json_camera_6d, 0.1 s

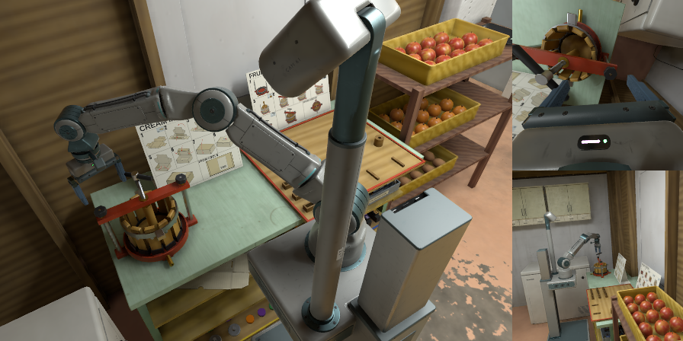R -431 51 1033, 5 74 67, -68 52 -52, 110. Base. Camera 1005, -5 -74 -67
{"arm": {"position": [-0.431, 0.051, 1.033], "rotation": [0.731, 0.433, -0.528, -0.681, 0.516, -0.519], "gripper": 0.110}, "base": [0.000, 0.000, 0.000]}

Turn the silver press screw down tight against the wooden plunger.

{"arm": {"position": [-0.404, 0.029, 1.058], "rotation": [0.804, 0.371, -0.465, -0.593, 0.562, -0.576], "gripper": 0.110}, "base": [0.000, 0.000, 0.000]}
